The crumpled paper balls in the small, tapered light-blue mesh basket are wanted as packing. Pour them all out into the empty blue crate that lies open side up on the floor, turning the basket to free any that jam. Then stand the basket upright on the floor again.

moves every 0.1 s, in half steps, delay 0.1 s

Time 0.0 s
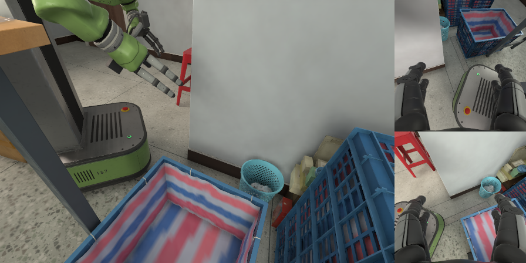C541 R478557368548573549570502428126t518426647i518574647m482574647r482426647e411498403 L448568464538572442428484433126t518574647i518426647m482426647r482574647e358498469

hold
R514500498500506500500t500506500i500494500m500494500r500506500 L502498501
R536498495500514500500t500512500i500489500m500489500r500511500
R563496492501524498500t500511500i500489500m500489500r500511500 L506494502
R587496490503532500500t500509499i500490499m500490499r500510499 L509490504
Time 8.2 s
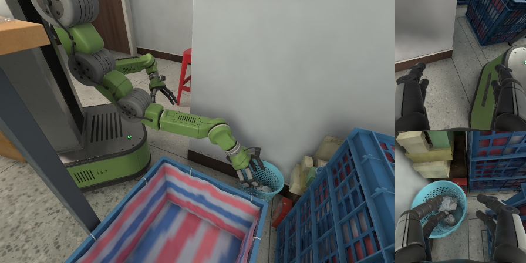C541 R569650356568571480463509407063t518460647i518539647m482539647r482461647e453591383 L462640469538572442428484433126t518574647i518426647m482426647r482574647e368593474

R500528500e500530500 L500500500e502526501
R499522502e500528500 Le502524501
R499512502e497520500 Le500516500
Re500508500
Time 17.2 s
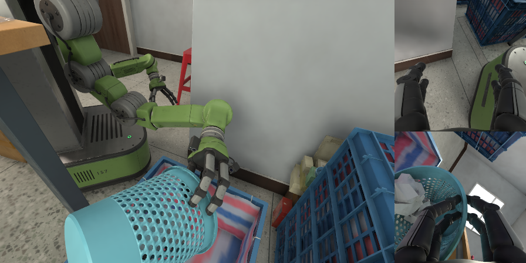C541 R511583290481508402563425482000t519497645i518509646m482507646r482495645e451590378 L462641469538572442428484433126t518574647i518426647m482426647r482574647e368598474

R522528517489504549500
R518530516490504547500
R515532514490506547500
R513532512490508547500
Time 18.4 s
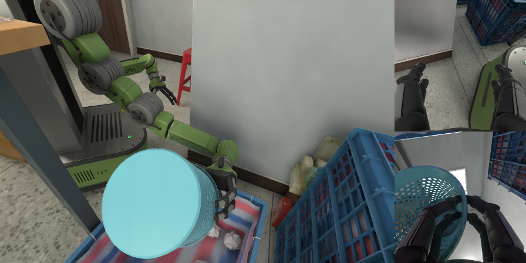C541 R518600296476474406597492477000t518497645i518509646m482507646r482495645e464589376 L462641469538572442428484433126t518574647i518426647m482426647r482574647e368598474

hold
hold
R498482499502498487500
R495468496505494469500
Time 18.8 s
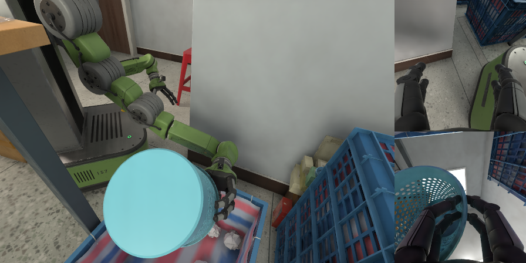C541 R518600296476474406597491477000t518497645i518509646m482507646r482495645e463589376 L462641469538572442428483433126t518574647i518426647m482426647r482574647e368598474

R490456493509490454500
R487450490511488446500
R482446487510488440500
R478446483511490438500
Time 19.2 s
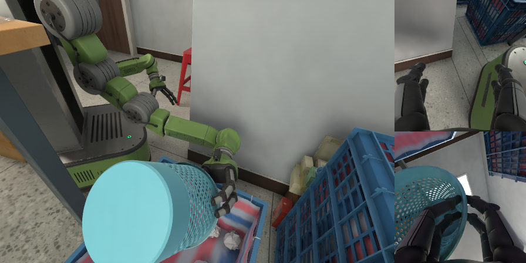C541 R516591294476490403589459483000t518497645i518509646m482507645r482495645e456590377 L462641469538572442428483433126t518574647i518426647m482426647r482574647e368598474

R472450481511494438500
R468454479511496438500t501527482i499457466
R465460477511498438500
R463464475512502437500
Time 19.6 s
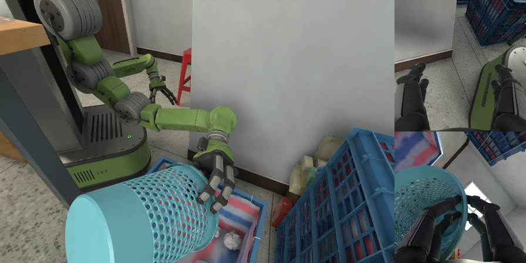C541 R510582289481509402562424481000t519497645i518509646m482507645r482495645e451590377 L462641469538572442428483433126t518574647i518426647m482426647r482574647e368598474

R462470477514504438500
R464472481514504438500
R470476487514504438500
R473482493517504438500
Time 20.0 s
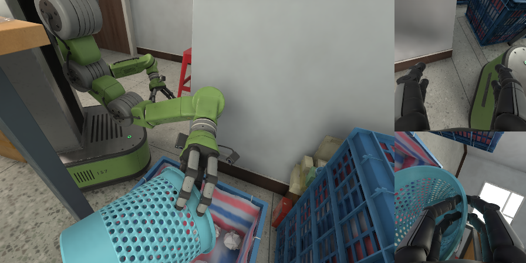C541 R503576285487527404520406471000t519497645i518509646m482507645r482495645e446589376 L462641469538572442428483433126t518574647i518426647m482426647r482574647e368598474

R482486501518504439500
R490488507518504439500
R501490518520504440500
R513490530524502441500
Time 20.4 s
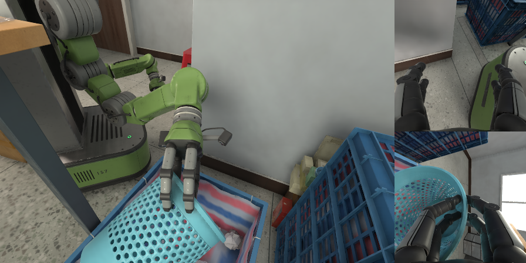C541 R500575285501542409476412459000t519496646i518508646m482507646r482495645e443588375 L462641469538572442428484433126t518574647i518426647m482426647r482574647e368598474

R531492545526498442500
R547490560527496443500
R565488573530492450500
R578486583529488454500t500527483i500457465r500538471
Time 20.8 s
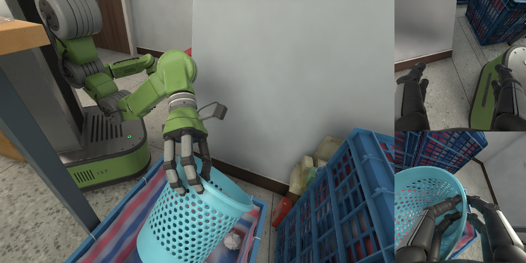C541 R509573296523554419444439443000t519496646i518508646m482507646r482495645e442587377 L462641469538572442428484433126t518574647i518426647m482426647r482574647e368598474

R586488586529484461500
R586494586528482469500
R587500584527482473500
R587510584528484476500
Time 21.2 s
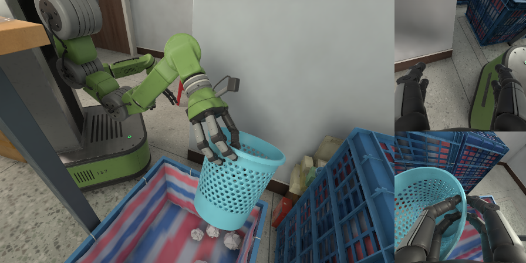C541 R528572315547560435439469427000t518496646i518508646m482507646r482495645e445584379 L462641469538572442428484433126t518574647i518426647m482426647r482574647e368598474

R585524583529484481500
R582540578528482486500
R576556572526482489500
R568574563523484492500
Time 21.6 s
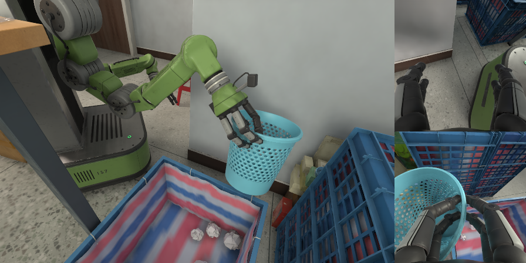C541 R546579332561565454445492417000t518496646i518508646m482507646r482495645e449584380 L462641469538572442428483433126t518574647i518426647m482426647r482574647e368598474

R556590552518484496500
R545604541513484500500
R537614530510486500500
R534616525507488500500
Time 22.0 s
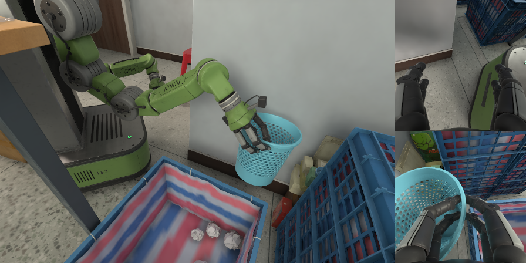C541 R558599343566569469454504411000t518496646i518508646m482507646r482495645e449588381 L462641469538572442428483433126t518574647i518426647m482426647r482574647e368598474

R529620521504488501500
R528620519504488501500
R526622515504492501500
R526620512502494501500
